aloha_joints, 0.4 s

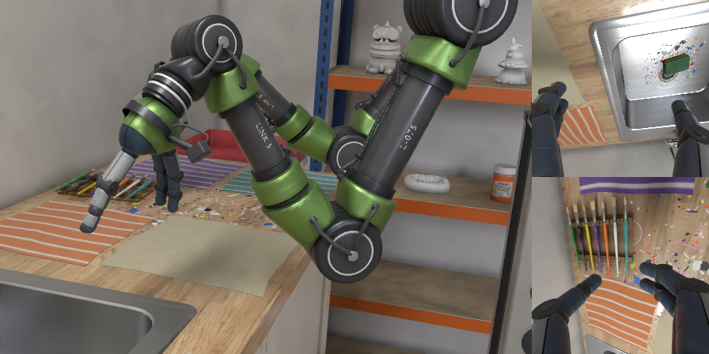R joints -25 29 104 162 74 10, 674 -7 1061, 36 -2 -93, -92 -15 -36, 47, tips 0 -32 146, 12 32 147, -12 32 147. L joints 29 16 133 -24 -108 -143, 458 460 1064, 25 0 -97, 22 97 6, 126, tips 0 75 145, 12 -74 147, -12 -74 147. Torso joints 607. Base. Camera 68 1146 1330, 28 -92 -27, -95 -30 5
[0.507, 0.287, 2.329, -0.420, -1.884, -2.498, 1.00, 0.000, 0.075, 0.145, 0.012, -0.074, 0.147, -0.012, -0.074, 0.147, -0.435, 0.504, 1.818, 2.829, 1.294, 0.176, 0.37, 0.000, -0.032, 0.146, 0.012, 0.032, 0.147, -0.012, 0.032, 0.147, 0.607, 0.000, 0.000, 0.000]

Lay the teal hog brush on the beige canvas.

[0.507, 0.287, 2.329, -0.420, -1.883, -2.498, 1.00, 0.000, 0.075, 0.145, 0.012, -0.074, 0.147, -0.012, -0.074, 0.147, -0.420, 0.465, 1.782, 2.820, 1.209, 0.211, 0.23, 0.000, -0.022, 0.145, 0.012, 0.022, 0.146, -0.012, 0.022, 0.146, 0.607, 0.000, 0.000, 0.000]
